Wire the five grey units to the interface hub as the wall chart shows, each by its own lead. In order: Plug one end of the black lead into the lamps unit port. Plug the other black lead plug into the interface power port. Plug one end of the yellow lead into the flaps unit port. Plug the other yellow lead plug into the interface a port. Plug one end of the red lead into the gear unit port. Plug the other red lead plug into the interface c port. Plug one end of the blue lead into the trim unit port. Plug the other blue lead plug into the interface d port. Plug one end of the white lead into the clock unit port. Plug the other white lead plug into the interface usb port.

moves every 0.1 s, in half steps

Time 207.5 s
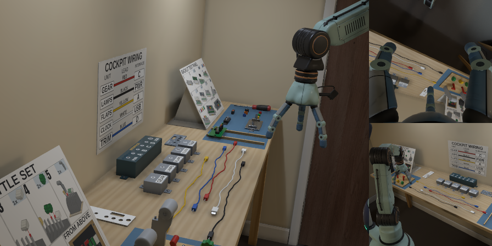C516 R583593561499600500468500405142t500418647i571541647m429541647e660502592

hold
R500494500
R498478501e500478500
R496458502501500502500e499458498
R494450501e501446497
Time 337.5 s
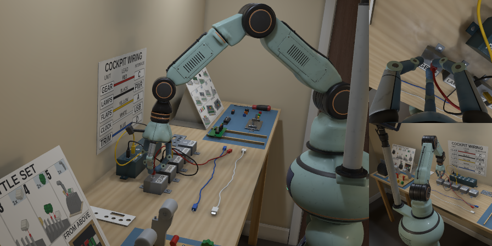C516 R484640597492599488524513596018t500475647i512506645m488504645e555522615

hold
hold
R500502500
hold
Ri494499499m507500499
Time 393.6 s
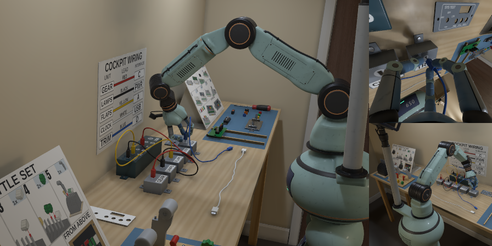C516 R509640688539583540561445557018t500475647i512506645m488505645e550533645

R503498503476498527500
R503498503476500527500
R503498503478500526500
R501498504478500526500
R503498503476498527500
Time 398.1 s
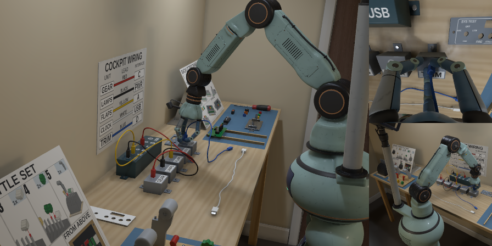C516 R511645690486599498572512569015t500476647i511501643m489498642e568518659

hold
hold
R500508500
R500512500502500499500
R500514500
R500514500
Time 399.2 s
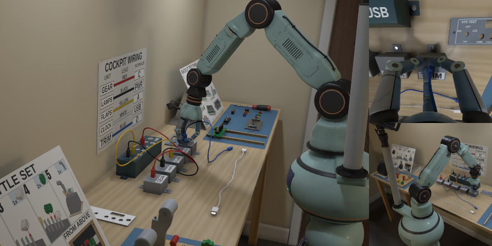C516 R511646690485599499571512569015t500476646i512500643m489497641e567518659

R501520502
hold
hold
R500510500t500497500i505508502m493510504
R500502500t500493500i520516504m478520506
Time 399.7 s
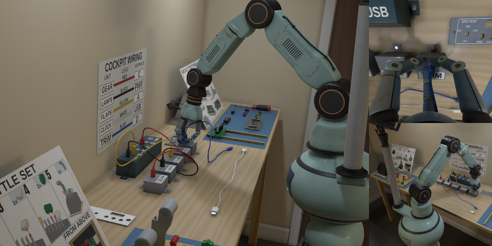C516 R511646690485599498571512569016t500475646i513501643m489497641e567518659

R500500500t500493500i522518503m475523506
Ri521518503m476522505
Rt500499500i511512501m481520504
Rt500501500i498501500m484518503
R503508501i493495500m486516504
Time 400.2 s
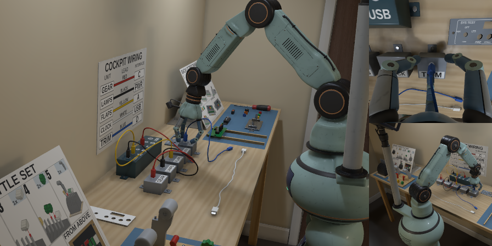C516 R510644690486599499572511569052t500469646i533521647m472517644e568518659

R503506501i492494500
Ri495496500
R504504500m489510504
Rm490509504
Rm492506504
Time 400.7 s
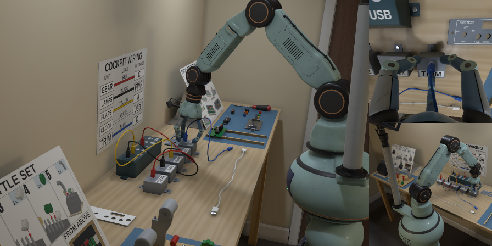C516 R510644690486599499572511569049t500470646i526516647m470521647e568517659

R502508499m493505503
Rm494504503
R502508499500500500500t500505500i495497500m500498501
R502496499501500493500t500510500i496497500m509491500
R502482499501500487500t500504500i496497500m511490499
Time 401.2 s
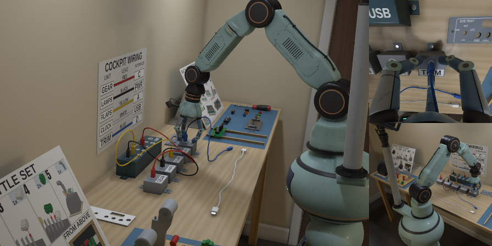C516 R511643690491600499572507569039t500476646i523513647m473517648e568517658

R502472499500500485500t500505500i496497500m508493499
R504474500501500487500t500503500i496498500m507496499
R503480501503500490500t500502499i497499499m504498498
R503488501501500493500t500508497i490494496m512493495
R501494502t500503499i496498498m504497498
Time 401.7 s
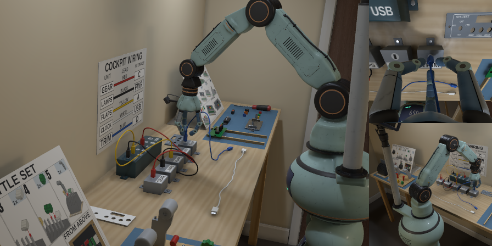C516 R512637690499600500572500569024t500480645i518510646m483510645e567516656

R500498500t500507498i491495496m508495496
Rt500496502i503502502m496502502
Rt500496502m495503503
hold
hold
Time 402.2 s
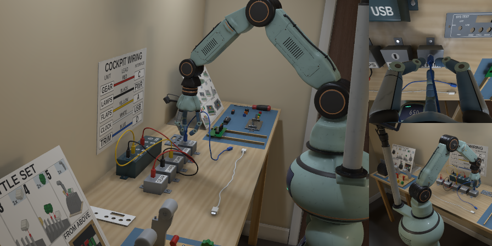C516 R512637690500600500572500569023t500480646i516510646m484509646e567516656

Rt500505500i497498501m504498500
R500502500
Rt500505500
Rt500505500i495497500m504497500
Rt500505500i495497500m504498500
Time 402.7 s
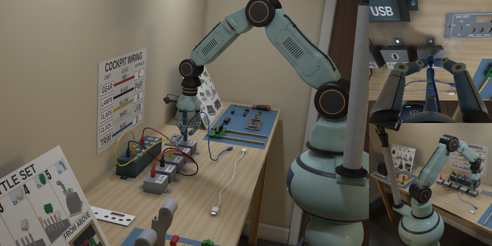C516 R512637690500600500572500569012t500486647i513507647m488507647e567516656

Rt500505500i495497500m504498500
Rt500503499i495497498m504498498
Rt500506497i491495495m508495496
Rt500507496i490494494m509495495
R499502498t500507497
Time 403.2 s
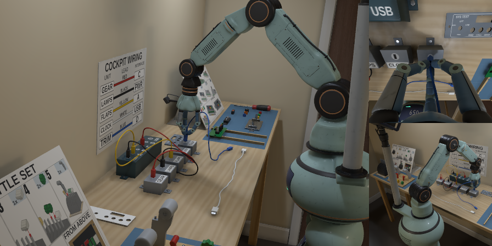C516 R512637690500600500572500569004t500490646i509505646m492505645e567516656

Rt500508496i490494494m509495495
Ri489494493m510494494
R499502498t500509496i488493493m511494494
Rt500509495i487492492
R499504498m512494493
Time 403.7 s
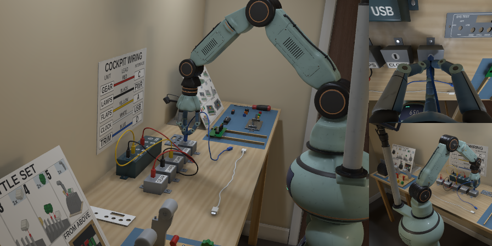C516 R512637690500600500572500569003t500491646i509506646m492504646e567516656

Rt500508496i488492493m511494494
R499508498i489493493m510494494
R499512498
R499518498t500507496i490493494m510495494
R499520498
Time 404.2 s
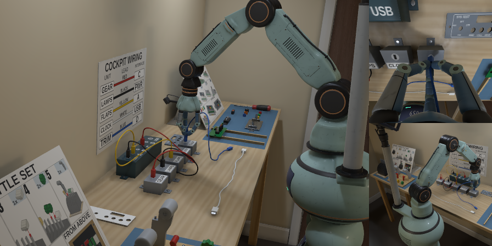C516 R511637690500600501572500569003t500491646i507507645m491503646e567517656

R499524498
R499526498t500508496i490491494m513495494
R501524497t500509496i489490493m514494493
R499528498t500510495i487490492m515494492
hold
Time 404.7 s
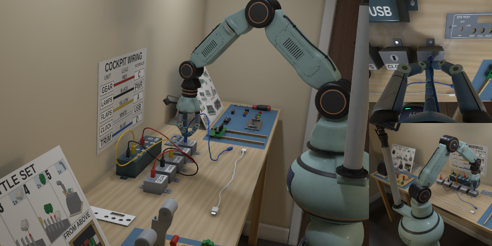C516 R511639690499600501572500569003t500491645i507507645m491503645e566517657

Ri488490492
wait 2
R501518497t500508496i490491493m513495493
R499508498t500501498i497496497m505499497
R499498496t500493501i506501501m496505501
R496490495t500490501i510503501m493506501
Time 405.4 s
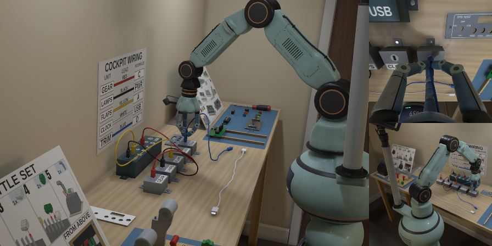C516 R511638690500600500572500569004t500490645i508507645m491504645e567517656

R496482495t500490502i510503502m491507502
R495482498t500494501m494504501
R497488499t500498500i502501500
hold
R500498500
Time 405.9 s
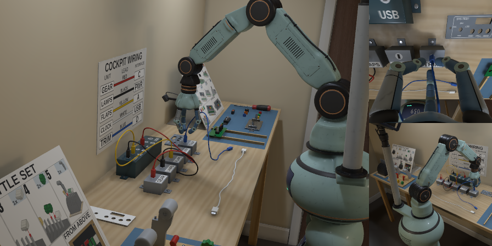C516 R510635689500600500573500569023t500480646i517510646m483510646e568516655

hold
hold
hold
R485480484502494499500
R471460471503488497500
R480460476505478496500m501500500
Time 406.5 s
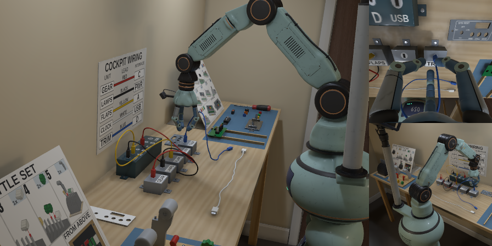C516 R508632687500600501570499571023t500481646i516510646m483510646e568514653

R498474490506468493500
R506482500506464493500
R509484501508464493500
R511484500507464491500
R511486500507464491500
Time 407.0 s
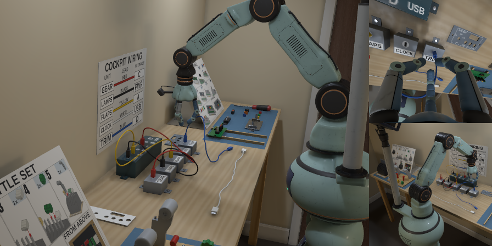C516 R508625685506599509543490590022t500481646i516510646m484510646e569512649

R511488500506464489500
R513488501504464490500
R515490500504464490500
R515492500504464490500
R515492500506464487500
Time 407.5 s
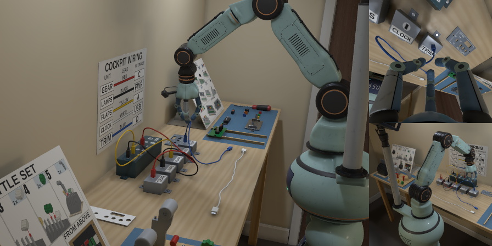C516 R512621685511598516509483598022t500481646i516510646m484510646e570510647

R515492500506464487500
R517494500503464486500
R517496500503466486500
R518496501503466486500
R518496501502464484500
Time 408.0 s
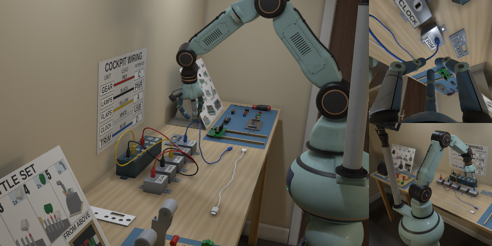C516 R516620686516596524477480595022t500481646i516510646m484510646e571508644

R518498501502466484500
R520498501502466484500
R520498501502466484500
R520498501501466482500
R520500501501468482500
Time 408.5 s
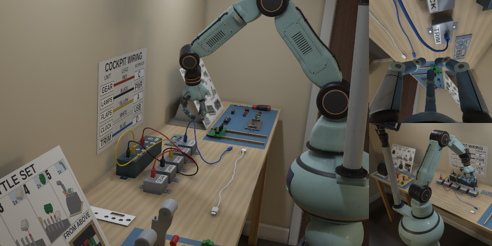C516 R522619686522592532442485580022t500481646i516510646m484510646e572507643

R520500501499468481500
R520500501499466481500
R520502503501466480500
R520502503501468480500
R520500501498468479500
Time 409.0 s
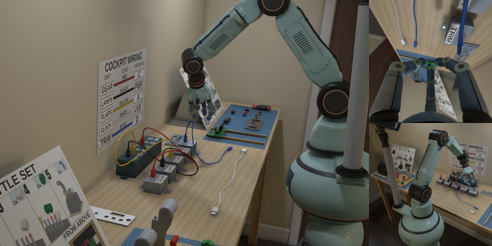C516 R528619687526588540419498558022t500481646i516510646m484510646e573506641

R520500501498470479500
R520502501498470479500
R520502501498470479500
R520502501497468477500
R520504501497470477500
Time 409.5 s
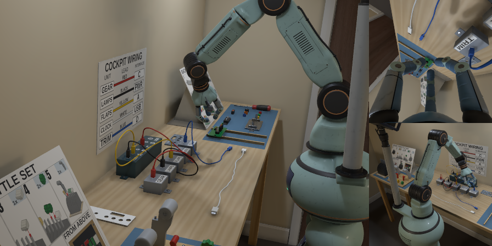C516 R533619687531583546407516533022t500481646i516510646m484510646e573506640

R520506501497470475500
R518506501497472475500
R518508501497472475500
R518510501497472475500
R518510501496472474500
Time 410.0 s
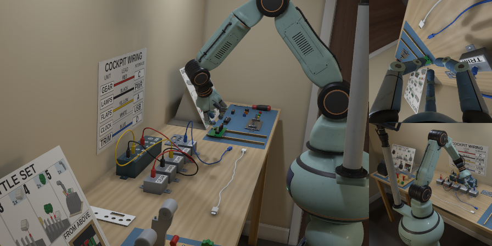C516 R538621688536577553408539506022t500481646i516510646m484510646e571507639

R517512500496472474500
R515516500496472474500
R515518500494474474500
R515520500494474474500
R513524501495476472500
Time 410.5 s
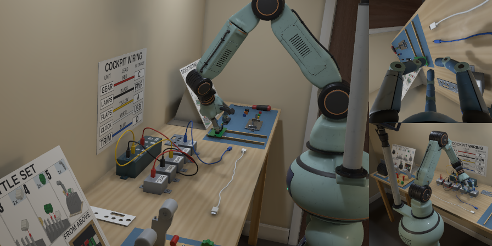C516 R543625688539570559422560481022t500481646i516510646m484510646e567510639

R512526502495476472500
R511530500493476471500
R513532499493476473500
R511538500493476471500
R509540501493478473500
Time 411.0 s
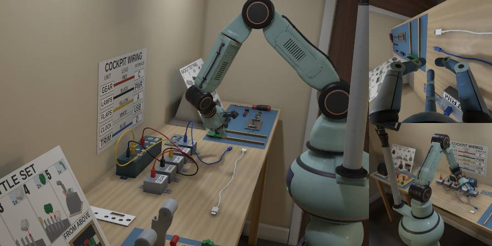C516 R546633688544563564447576462022t500481646i516510646m484510646e559518639

R504536500494480474500
R506532500494484479500
R504524500496488484500
R503514501498492490500
R502508499
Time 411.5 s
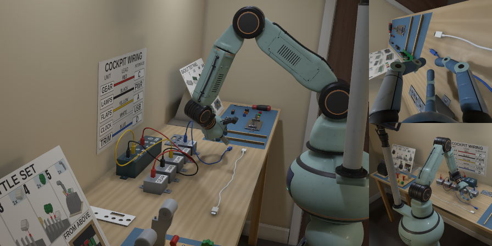C516 R547641689546557568467582453022t500481646i516510646m484510646e553525639

hold
R500500500500500500500
hold
hold
R514516520500494500500
R530532542500488500500
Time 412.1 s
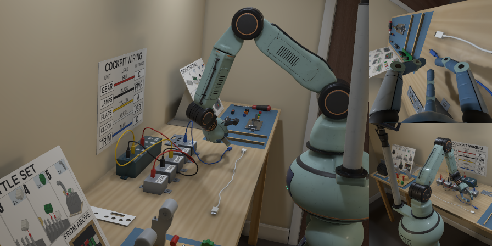C516 R549643692544557569469582452022t500481646i516510646m484510646e553526640

R535536551500486500500
R534534547500486500500
R526534537500490500500
R514532525500494500500
R507526512
